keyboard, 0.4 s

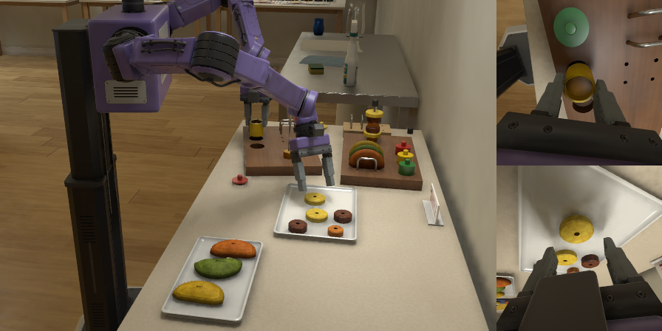R 177 593 1296, 17 91 -39, 92 0 40, 70. L 29 562 1709, 1 100 4, 96 0 -28, 44. Base. Camera 649, 0 39 92, 100 -1 0

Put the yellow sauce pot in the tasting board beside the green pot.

L> f4 x3
